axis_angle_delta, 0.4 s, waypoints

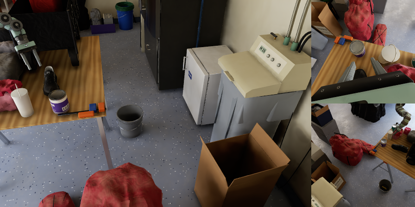R 670 -316 990, -11 -49 -87, -97 23 0, 55. Base. Camera -40 -1718 1826, 64 43 -64, 57 -82 1

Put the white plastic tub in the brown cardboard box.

position: 0.0 0.0 0.0; rotation: -0.63 0.43 0.64 0.2; gripper: 5.4
base: -3.8 7.2 -3.2
